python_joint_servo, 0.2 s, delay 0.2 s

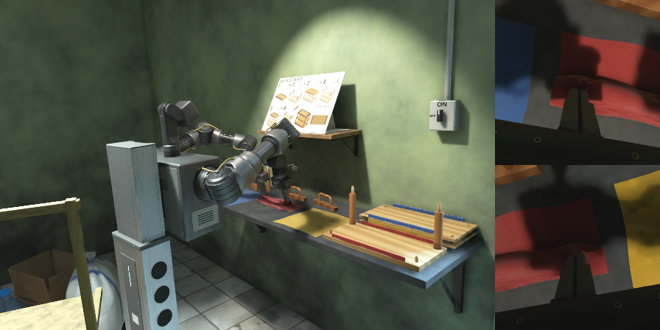R joints 113 1 -124 80 -60 13 -1, 635 -69 855, 27 -4 -96, -16 -99 0, 2. L joints 111 8 -121 77 -59 12 -28, 662 108 855, 27 -4 -96, -16 -99 0, 2. Torso joints 589. Base. Camera -683 -1139 1368, 69 70 -19, 70 -71 -6
right.servo_j([1.977, 0.012, -2.161, 1.395, -1.049, 0.218, -0.017])
right.gripper.move(0.002)
left.servo_j([1.932, 0.144, -2.116, 1.348, -1.025, 0.211, -0.485])
left.gripper.move(0.002)
torso.move(0.589)
base.move(0.000, 0.000, 0.000)

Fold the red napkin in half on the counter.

right.servo_j([1.915, -0.028, -2.208, 1.200, -1.038, 0.345, -0.139])
right.gripper.move(0.000)
left.servo_j([1.872, 0.050, -2.173, 1.109, -1.036, 0.358, -0.599])
left.gripper.move(0.000)
